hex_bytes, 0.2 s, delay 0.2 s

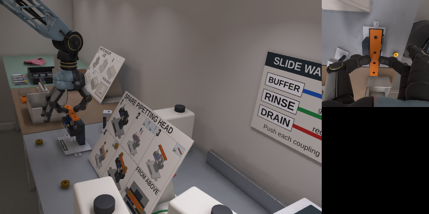R -324 438 981, 0 100 0, -85 0 -52, 18, tips 0 -23 158, 30 94 176, 0 18 160, -30 95 176. Camera 592, 3 37 93, 100 -8 0

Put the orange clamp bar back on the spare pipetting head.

7FE800843800800800FA8800800800800800800800800800800800800
